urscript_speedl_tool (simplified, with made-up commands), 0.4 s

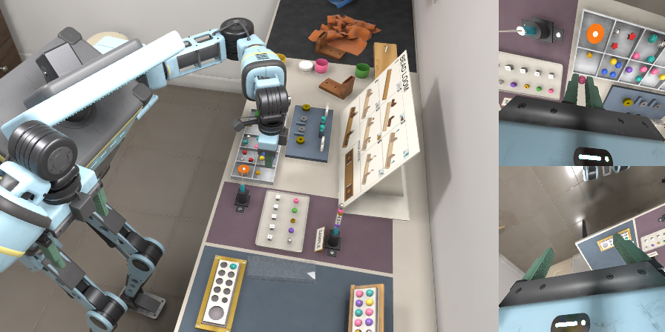R -292 694 479, 0 100 0, 42 0 91, 110. L 59 951 902, 1 100 0, 20 0 98, 14. Base. Camera 1031, 0 73 68, 100 0 0

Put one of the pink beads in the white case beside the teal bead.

right: speedl(in_tool([0.000, 0.000, 0.000, 0.00, 0.00, 0.00]), a=5)
right: rq_move(0)
left: speedl(in_tool([-0.148, -0.153, -0.103, 0.00, 0.00, 0.21]), a=5)
left: rq_move(232)
set_base([0.000, 0.000, 0.000])
